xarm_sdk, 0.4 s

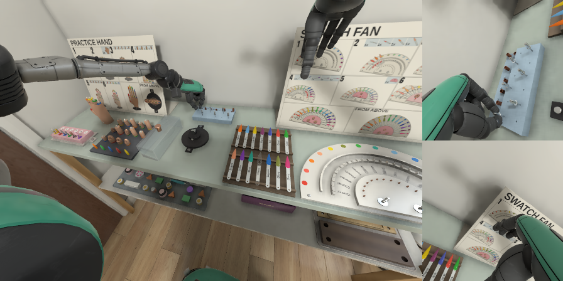R 602 4 257, 0 0 -100, 100 0 0, 96, tips 15 -12 123, 21 106 124, 4 106 125, -13 107 122, -28 104 102. L 656 347 45, 17 9 -98, -79 61 -8, 0, tips 15 -38 124, 16 -55 126, 6 -44 72, -10 -40 65, -21 -39 58. Camera 181 37 404, 61 35 -71, 40 -91 -10
right.set_servo_cartesian([601.8, 4.0, 256.6, -180.0, 0.0, 90.0])
right.set_gripper_position(850)
right.move_thumb(15.0, -12.0, 123.1)
right.move_index(21.1, 105.6, 124.2)
right.move_middle(4.0, 106.3, 125.3)
right.move_ring(-12.5, 106.7, 121.6)
right.move_little(-28.1, 104.3, 102.2)
left.set_servo_cartesian([655.7, 346.7, 45.0, -175.2, 10.4, -126.7])
left.set_gripper_position(0)
left.move_thumb(15.2, -38.0, 124.4)
left.move_index(16.5, -55.2, 125.5)
left.move_middle(6.4, -43.6, 72.3)
left.move_ring(-9.9, -40.2, 64.5)
left.move_little(-21.1, -39.3, 58.2)

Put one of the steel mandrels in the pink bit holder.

right.set_servo_cartesian([601.7, 4.0, 256.7, -180.0, 0.0, 89.9])
left.set_servo_cartesian([655.7, 346.6, 52.8, -175.2, 10.4, -126.7])
left.set_gripper_position(1)
left.move_thumb(15.8, -42.1, 123.0)
left.move_index(17.1, -51.2, 124.2)
left.move_middle(6.4, -43.6, 69.1)
left.move_ring(-9.5, -40.7, 62.0)
left.move_little(-21.2, -40.3, 56.3)
